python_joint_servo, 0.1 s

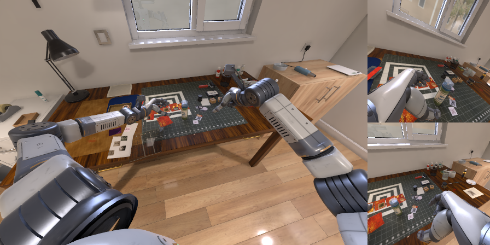R joints 75 6 -63 76 47 -66 74, 560 133 231, -1 55 -84, 100 0 0, 48, tips 15 4 125, 15 89 125, 6 44 75, -10 40 66, -22 39 59. L joints 2 79 -25 89 71 3 72, 520 396 127, 61 -60 -52, -74 -66 -11, 74, tips 15 -2 124, 21 -91 126, 4 -91 125, -12 -92 122, -27 -93 108. Torso joints 531. Camera 109 42 562, 60 36 -71, 52 -86 0
right.servo_j([1.301, 0.106, -1.095, 1.319, 0.822, -1.153, 1.290])
right.gripper.move(0.048)
right.move_thumb(0.015, 0.004, 0.125)
right.move_index(0.015, 0.089, 0.125)
right.move_middle(0.006, 0.044, 0.075)
right.move_ring(-0.010, 0.040, 0.066)
right.move_little(-0.022, 0.039, 0.059)
left.servo_j([0.034, 1.374, -0.440, 1.558, 1.239, 0.048, 1.254])
left.gripper.move(0.074)
left.move_thumb(0.015, -0.002, 0.124)
left.move_index(0.021, -0.091, 0.126)
left.move_middle(0.004, -0.091, 0.125)
left.move_ring(-0.012, -0.092, 0.122)
left.move_little(-0.027, -0.093, 0.108)
torso.move(0.531)

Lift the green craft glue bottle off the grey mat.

right.servo_j([1.269, 0.095, -1.094, 1.301, 0.806, -1.102, 1.301])
right.gripper.move(0.047)
right.move_thumb(0.015, 0.005, 0.125)
right.move_little(-0.021, 0.039, 0.059)
left.servo_j([0.235, 1.274, -0.641, 1.430, 1.209, 0.103, 1.310])
left.move_thumb(0.015, -0.002, 0.125)
left.move_ring(-0.013, -0.092, 0.122)
left.move_little(-0.027, -0.094, 0.108)
torso.move(0.532)
